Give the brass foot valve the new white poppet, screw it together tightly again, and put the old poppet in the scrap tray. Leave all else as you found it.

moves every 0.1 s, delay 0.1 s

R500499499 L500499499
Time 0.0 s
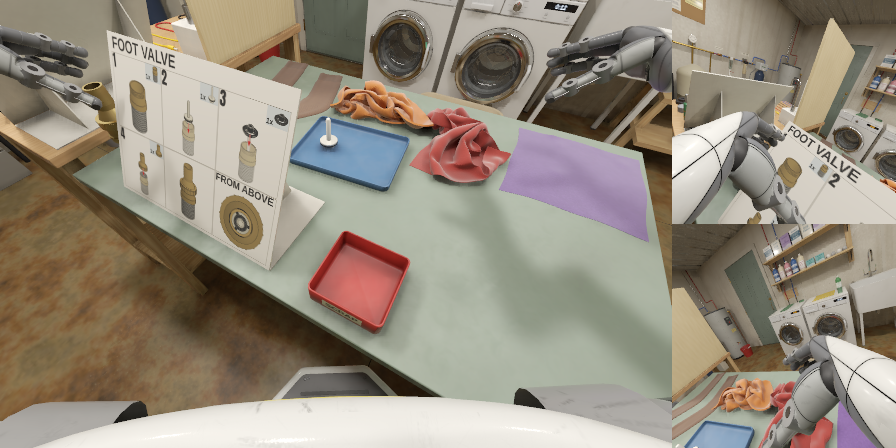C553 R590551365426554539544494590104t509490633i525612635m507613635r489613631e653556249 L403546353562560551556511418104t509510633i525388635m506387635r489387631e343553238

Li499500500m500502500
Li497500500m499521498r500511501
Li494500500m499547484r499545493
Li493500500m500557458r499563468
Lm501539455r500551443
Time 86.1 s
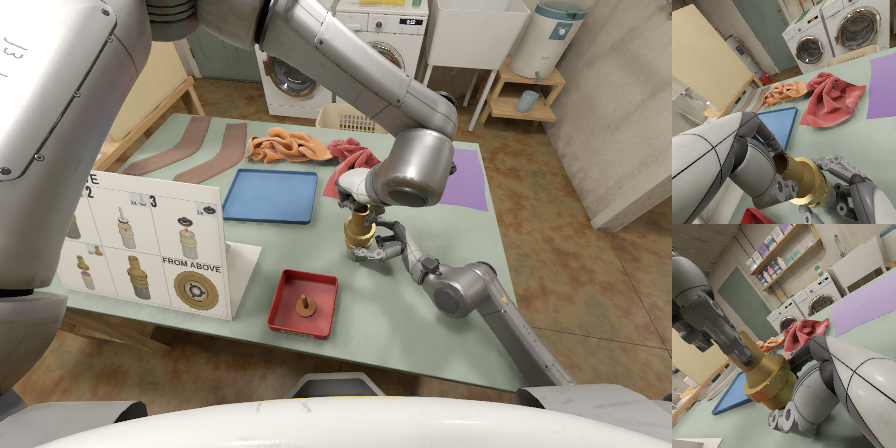C553 R512629334407531522523500597056t513518634i525589638m508592635r489546561e605634232 L511608336500600500549500413018t514475634i517430635m507451568r489453560e455508326

Rt499544485 L499500499500557500500t500472491
Rt499544485 L499500499500557499500t500472491e451492497
Rt499544485 L499500498500556499500t500472491
Rt499544485 L499500498500556499500t500472491e464490492
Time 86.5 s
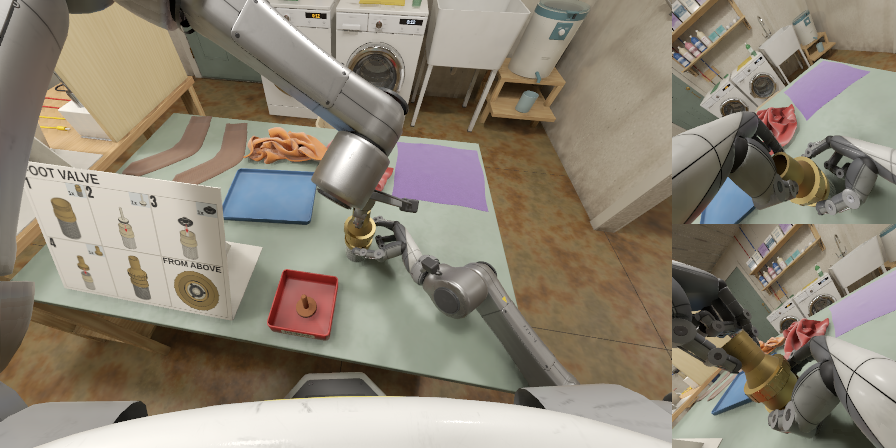C553 R512629334407531522523500597056t513518634i525589638m507592635r489546561e605634232 L512608336499600500458500409018t514474634i517430635m507451568r489453560e433502325

Rt499544485 L499500498500550499500t500472491
Rt499544485 L499499499500530498500t500472491
Rt499544485 Lt500472491
Rt499544485 Lt500472491
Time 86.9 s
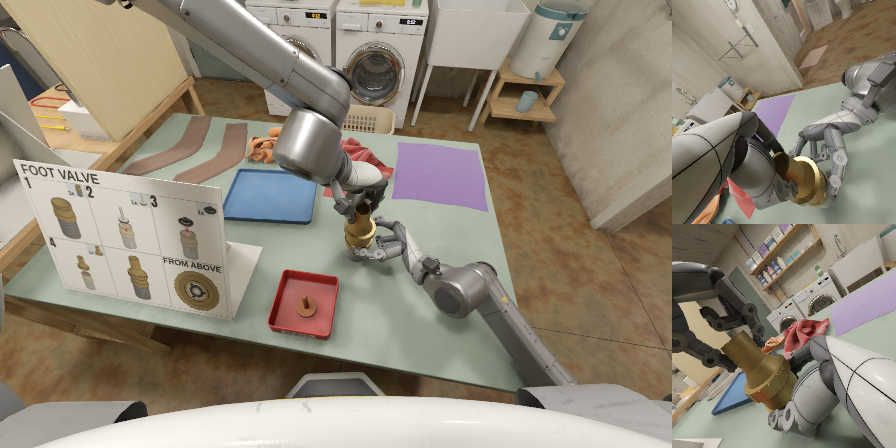C553 R513629334407531522523500597056t513518634i525589638m507592635r489546561e605634231 L512608336500600501416500445018t515474634i517430635m507451568r489453560e430497322

Rt499544485 Lt500472491
Rt499544485 L498501499t500480495i503520494
Rt499544485 Lt500494499i501506499
Rt499544485 L498501498500494500500t500501500i500499500
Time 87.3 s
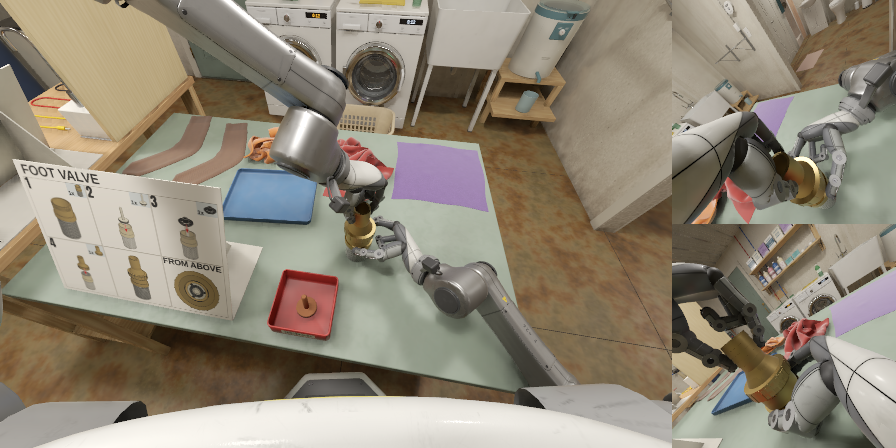C553 R512629334407531522523500597056t513518634i525589638m507592635r489546561e605634232 L512608336501600500416501446018t514474634i517429635m507451568r489453560e429497322

Rt499544485 L498501499499475500500e498516508
Rt499544485 L498501500500457500500t500501500
Rt499544485 L498499499501447500500t500501500i500501500e528515510
Rt499544485 L499499498501443500500t499503500i500498500
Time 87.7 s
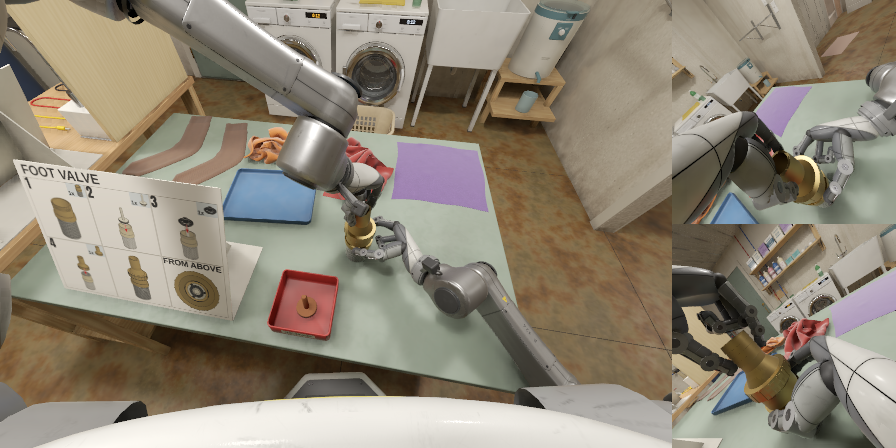C553 R513629334407531522523500597056t513518634i525589639m508592635r489546561e606634231 L512609336501600499447500415021t514477634i517427635m507451568r489453560e433504325

Rt499544485 L499499498501442501500t499505500i500492500m500501504r500502503e552508504
Rt499544485 L498499498501442501500m500502507r500501505
Rt499544485 L498499497501442501500t500501500m500502508r500501506
Rt499544485 L498500497500442501500t500499500i500499500m500500507r500501506
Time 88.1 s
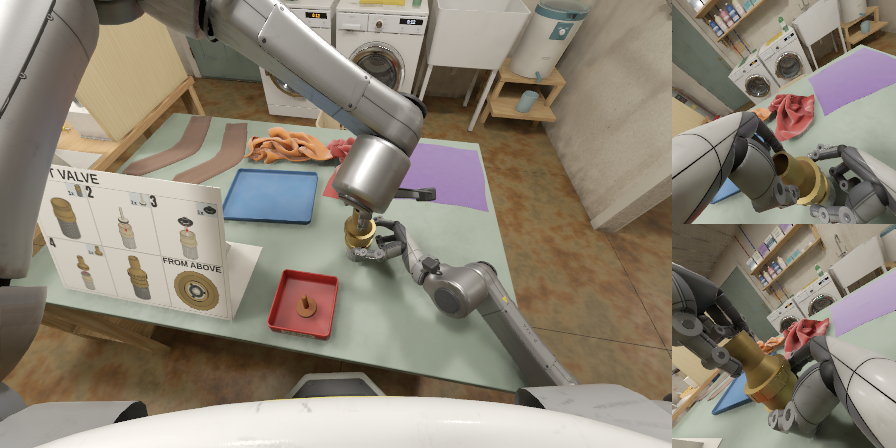C553 R512629334407531522523500597056t513518634i525589639m508592635r489546561e605634232 L511608336502600500529500404028t513481634i517420636m507453573r489455564e452508327

Rt499544485 L499500497500443501500t500498500m500499505r501501505
Rt499544485 L499500496500443501500r501501504
Rt499544485 L499500496500442501500r500501502e518523503
Rt499544485 L500500497499442501500m500500501
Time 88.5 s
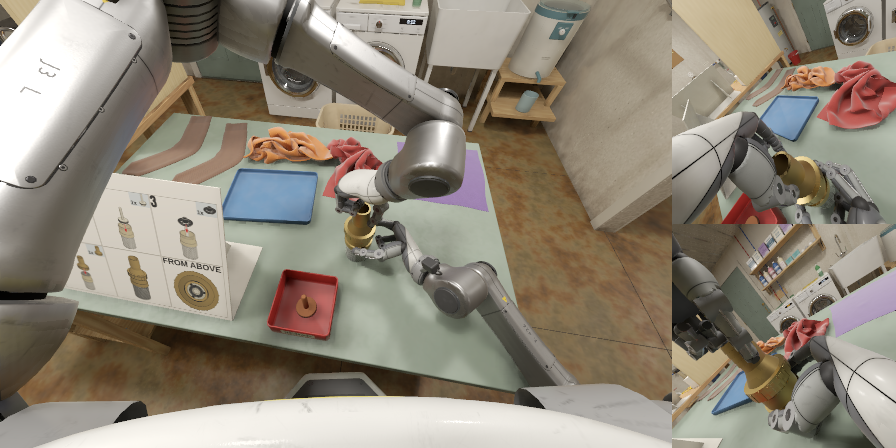C553 R512629334407531522523500597056t513518634i525589639m508592635r489546561e605634231 L510608335501600501591500459027t514479634i517419636m507453579r490456571e461518328

Rt499544485 L500499498499442501500
Rt499544485 L500499498500443500500
Rt499544485 L500500498500443500500
Rt499544485 L500500498500442500500
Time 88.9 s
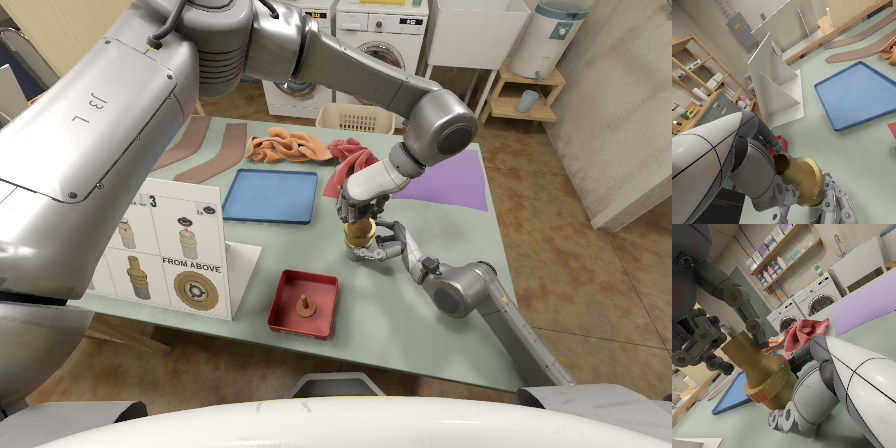C553 R512629334407531522523500597056t513518634i525589639m508592635r489546561e605634231 L511608334500600501591500542027t514479634i517419636m507453580r489457571e459528331

Rt499544485 L500500498500442500500
Rt499544485 L500499498500442499500
Rt499544485 L500499499500442499500e457510505
Rt499544485 L500499499499442499500
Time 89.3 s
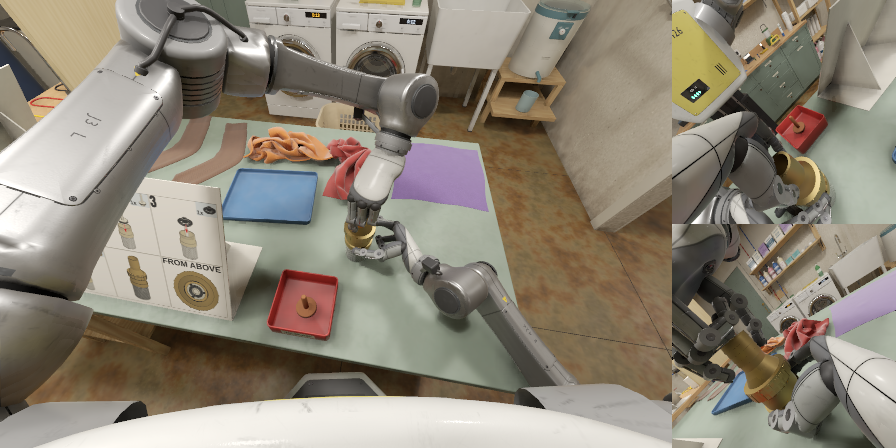C553 R512629334407531522523500597056t513518634i525589639m508592635r489546561e605634231 L512608334499600501537500593027t514479634i517419636m507453580r489457571e449534333

Rt499544485 L500499500499442498500
Rt498544485 L499499500500442498500
Rt498544485 L499499500500442499500
Rt498544485 L500499500500444498500
